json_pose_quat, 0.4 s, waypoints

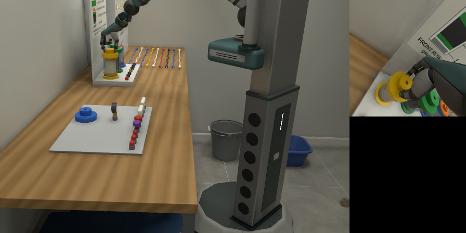R 625 356 171, 0 0 -100, 86 52 0, 23, tips 9 20 124, 17 71 126, 7 44 70. Base. Camera -827 1379 518, 65 -67 -37, -71 -70 3
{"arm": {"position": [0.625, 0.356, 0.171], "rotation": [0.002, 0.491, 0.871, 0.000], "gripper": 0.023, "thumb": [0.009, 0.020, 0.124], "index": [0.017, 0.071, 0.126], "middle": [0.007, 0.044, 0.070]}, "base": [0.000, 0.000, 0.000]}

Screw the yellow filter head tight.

{"arm": {"position": [0.626, 0.355, 0.171], "rotation": [0.001, 0.493, 0.870, -0.001], "gripper": 0.030, "thumb": [0.010, 0.015, 0.124], "index": [0.019, 0.077, 0.126], "middle": [0.007, 0.044, 0.069]}}
